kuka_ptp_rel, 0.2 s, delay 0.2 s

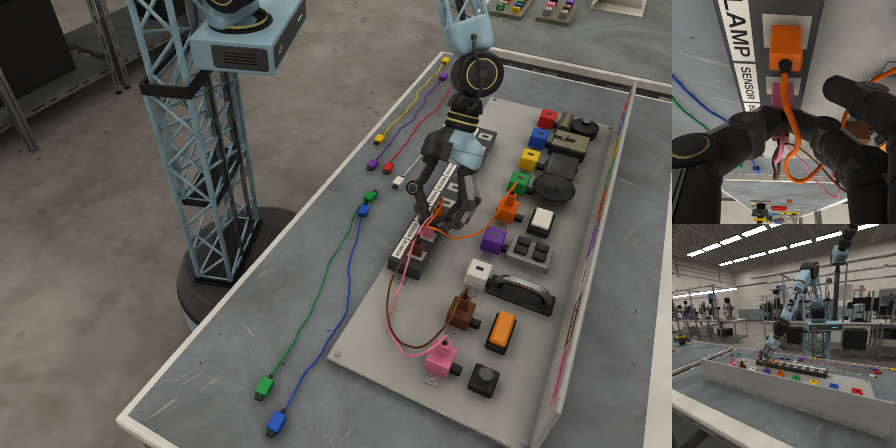R joints 17 44 -16 106 -39 31 24, 581 -446 95, -15 -48 -86, 95 -31 1, 2, tips 0 -14 177, 30 39 179, 0 11 177, -30 39 178. Torso joints 633. Base. Camera 528 -1200 773, -13 71 -69, 98 18 0

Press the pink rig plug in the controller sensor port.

GRIP(0.0)
SET_thumb({thumb_x 0.0, thumb_y 5.6, thumb_z -4.4})
SET_middle({middle_x 0.0, middle_y 0.0, middle_z 1.4})
